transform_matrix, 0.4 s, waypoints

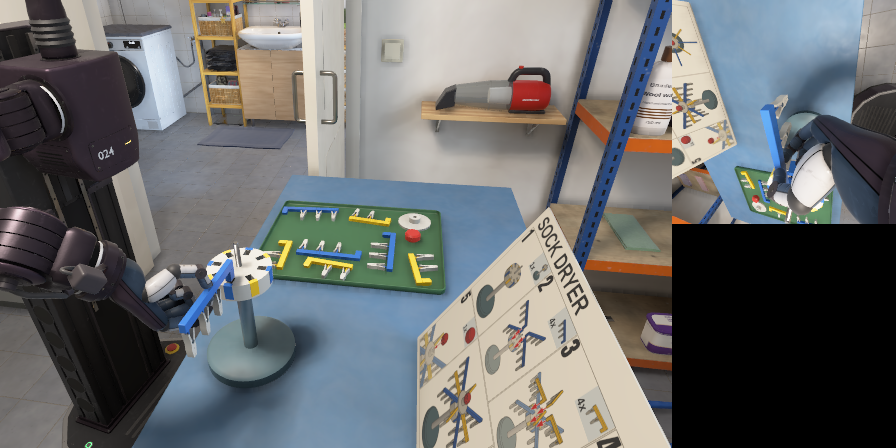R 541 -311 202, 64 76 -11, -3 -12 -99, 4, tips 15 26 91, 16 46 92, 6 38 54, -8 36 48, -18 34 44. Base. Camera 827 -669 556, -28 81 -52, 95 33 -1
matrix: 0.771 -0.026 0.636 0.541 -0.634 -0.117 0.764 -0.311 0.055 -0.993 -0.107 0.202; gripper: 0.004; thumb: 0.015 0.026 0.091; index: 0.016 0.046 0.092; middle: 0.006 0.038 0.054; ring: -0.008 0.036 0.048; little: -0.018 0.034 0.044
base: 0.000 0.000 0.000

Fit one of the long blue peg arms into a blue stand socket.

matrix: 0.771 -0.026 0.636 0.541 -0.635 -0.117 0.764 -0.311 0.054 -0.993 -0.106 0.192; gripper: 0.000; thumb: 0.015 0.028 0.089; index: 0.016 0.041 0.089; middle: 0.005 0.037 0.054
